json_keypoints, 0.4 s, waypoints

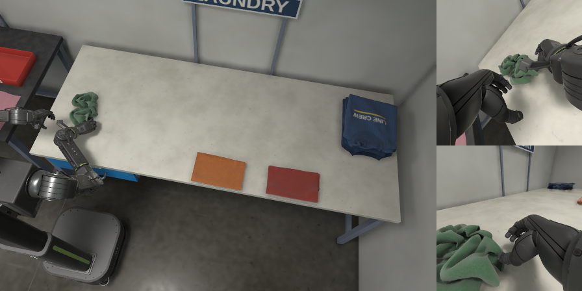R 560 -40 854, 67 22 -71, 44 -89 14, 32, tips 13 17 104, 18 62 105, 3 62 105, -11 63 102, -23 64 92. L 466 104 952, -5 1 -100, -98 21 5, 50, tips 13 -8 104, 18 -71 105, 3 -71 105, -10 -71 102, -23 -72 92. Base. Camera -251 -896 2467, 45 7 -89, 19 -98 2
{"right": {"points": [480.1, -66.5, 939.2, 548.7, -16.5, 850.4, 571.9, -62.8, 857.6], "thumb": [12.5, 16.9, 104.2], "index": [17.6, 61.7, 105.5], "middle": [3.3, 62.0, 105.1], "ring": [-10.7, 62.6, 102.2], "little": [-23.1, 64.2, 91.7]}, "left": {"points": [472.0, 103.1, 1072.2, 431.5, 111.3, 954.3, 499.6, 96.7, 950.5], "thumb": [12.7, -8.2, 104.3], "index": [17.9, -70.7, 105.4], "middle": [3.4, -70.5, 105.2], "ring": [-10.5, -70.8, 102.2], "little": [-23.0, -72.4, 92.2]}, "base": [0.0, 0.0, 0.000]}

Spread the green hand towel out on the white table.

{"right": {"points": [496.8, -57.3, 919.4, 566.5, -7.2, 831.6, 588.6, -53.9, 838.0], "thumb": [12.5, 17.5, 104.2], "ring": [-10.8, 63.1, 101.6], "little": [-23.1, 64.1, 91.7]}, "left": {"points": [472.1, 103.1, 1072.4, 431.6, 111.3, 954.4, 499.6, 96.7, 950.7], "thumb": [12.7, -7.8, 104.3], "index": [17.8, -70.5, 105.3], "middle": [3.5, -70.6, 105.2], "ring": [-10.4, -70.7, 102.1]}, "base": [0.0, 0.1, 0.000]}
